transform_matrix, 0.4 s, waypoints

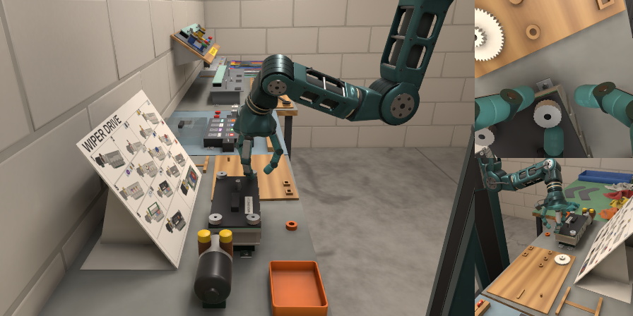R 399 126 961, 0 1 -100, -86 51 1, 39, tips 0 -28 152, 25 15 152, -23 13 152. Base. Camera 124 873 1329, 36 -85 -39, -92 -39 -2
matrix: -0.511 -0.860 -0.005 0.399 -0.860 0.511 0.007 0.126 -0.003 0.007 -1.000 0.961; gripper: 0.039; thumb: 0.000 -0.028 0.152; index: 0.025 0.015 0.152; middle: -0.023 0.013 0.152
base: 0.000 0.000 0.000

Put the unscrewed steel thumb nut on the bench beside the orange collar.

matrix: -0.870 -0.492 -0.005 0.406 -0.492 0.870 0.004 0.131 0.002 0.006 -1.000 0.960; gripper: 0.041; index: 0.026 0.015 0.152; middle: -0.025 0.014 0.152
